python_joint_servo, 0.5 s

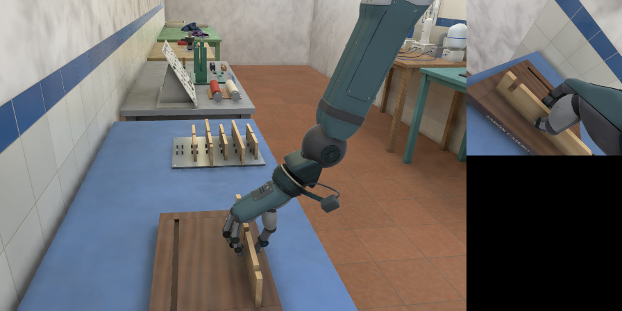R joints -74 70 91 -21 -4, 214 586 67, 5 4 -100, 22 97 5, 16, tips 13 31 124, 21 62 126, 4 62 125. Torso joints 839. Base. Camera -295 821 507, 85 -33 -41, -35 -93 2
arm.servo_j([-1.292, 1.229, 1.586, -0.375, -0.064])
arm.gripper.move(0.016)
arm.move_thumb(0.013, 0.031, 0.124)
arm.move_index(0.021, 0.062, 0.126)
arm.move_middle(0.004, 0.062, 0.125)
torso.move(0.839)
base.move(0.000, 0.000, 0.000)

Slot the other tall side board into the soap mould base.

arm.servo_j([-1.294, 1.137, 1.651, -0.348, -0.063])
arm.gripper.move(0.023)
arm.move_thumb(0.014, 0.028, 0.124)
arm.move_index(0.021, 0.066, 0.126)
arm.move_middle(0.004, 0.066, 0.125)
